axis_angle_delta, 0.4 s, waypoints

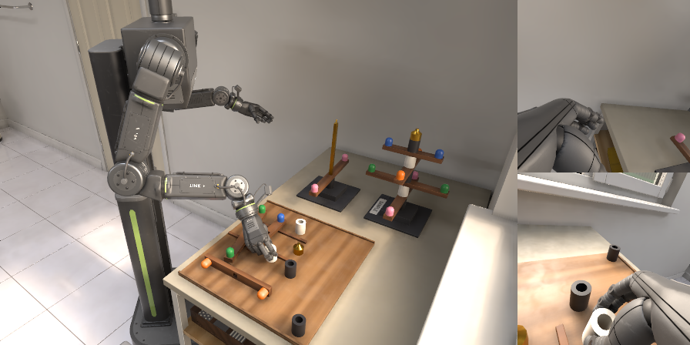R 340 -380 57, 45 1 -89, 1 -100 0, 23, tips 13 19 104, 20 52 105, 6 56 106, -8 34 54, -18 33 48. L 369 259 201, 61 -61 -51, -63 -76 15, 81, tips 13 10 103, 18 -89 104, 3 -90 105, -11 -90 102, -24 -88 86. Base. Camera 257 -1151 742, 5 87 -49, 100 -6 -1

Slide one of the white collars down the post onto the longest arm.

right position: 7.1 4.0 7.2; rotation: 0.01 -0.01 1.00 15.4; gripper: 0.8; thumb: 0.1 1.5 -0.3; index: -0.1 -0.6 -0.2; middle: -0.1 -1.1 -0.4; ring: 0.0 0.0 -0.3; little: 0.1 0.0 -0.2
left position: 0.0 0.0 0.0; rotation: 0.64 0.77 -0.01 0.1
